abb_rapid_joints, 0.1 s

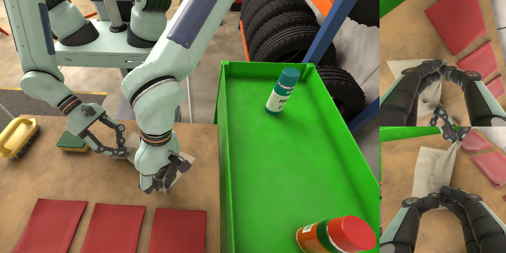R joints -53 67 -41 110 105 54 -64, 590 173 830, 31 65 -70, 91 -42 1, 0, tips 0 -3 173, 15 4 177, -15 3 176. L joints 37 51 46 85 137 -66 15, 708 330 870, 19 -9 -98, 85 -49 21, 0, tips 0 3 176, 15 -11 180, -15 -16 174. Torso joints 491. Camera 872 433 1345, -60 -6 -80, -8 100 -2
T_ROB_R: MoveAbsJ [-53.3,67.0,-40.6,109.5,105.0,53.7,-64.1], vmax, fine, tool0;
T_ROB_R: g_MoveTo 0.0;
T_ROB_R: Set_thumb [0.0,-3.4,173.1];
T_ROB_R: Set_index [15.2,3.8,176.6];
T_ROB_R: Set_middle [-15.2,3.5,176.0];
T_ROB_L: MoveAbsJ [37.4,51.1,45.6,84.9,137.4,-66.1,14.5], vmax, fine, tool0;
T_ROB_L: g_MoveTo 0.0;
T_ROB_L: Set_thumb [0.0,3.0,175.7];
T_ROB_L: Set_index [15.2,-10.9,179.8];
T_ROB_L: Set_middle [-15.2,-15.7,174.4];
Set_torso [490.6];

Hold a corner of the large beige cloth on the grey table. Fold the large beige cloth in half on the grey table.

T_ROB_R: MoveAbsJ [-53.1,67.5,-40.5,109.6,104.7,53.4,-63.8], vmax, fine, tool0;
T_ROB_R: Set_thumb [0.0,16.8,161.0];
T_ROB_R: Set_index [15.2,-14.3,167.3];
T_ROB_R: Set_middle [-15.2,-13.9,167.3];
T_ROB_L: MoveAbsJ [37.4,51.1,45.7,84.3,137.4,-66.5,14.2], vmax, fine, tool0;
T_ROB_L: Set_thumb [0.0,-23.2,159.2];
T_ROB_L: Set_index [15.2,18.6,166.1];
T_ROB_L: Set_middle [-15.2,-8.7,171.5];
